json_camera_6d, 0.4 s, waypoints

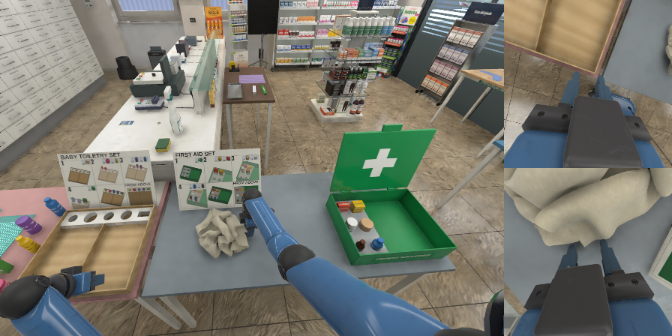R -15 282 935, -7 75 66, -24 -66 72, 45. L -487 347 620, -10 38 92, 97 -17 18, 32. Base. Camera 1647, 0 -73 -68
{"right": {"position": [-0.015, 0.282, 0.935], "rotation": [-0.967, 0.109, -0.228, -0.243, -0.656, 0.715], "gripper": 0.045}, "left": {"position": [-0.487, 0.347, 0.620], "rotation": [-0.224, -0.909, 0.352, 0.969, -0.169, 0.180], "gripper": 0.032}, "base": [0.000, 0.000, 0.000]}

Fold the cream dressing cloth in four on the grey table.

{"right": {"position": [-0.016, 0.289, 0.942], "rotation": [-0.966, 0.104, -0.236, -0.244, -0.662, 0.709], "gripper": 0.045}, "left": {"position": [-0.487, 0.347, 0.619], "rotation": [-0.224, -0.909, 0.351, 0.969, -0.169, 0.180], "gripper": 0.032}, "base": [0.000, 0.000, 0.000]}
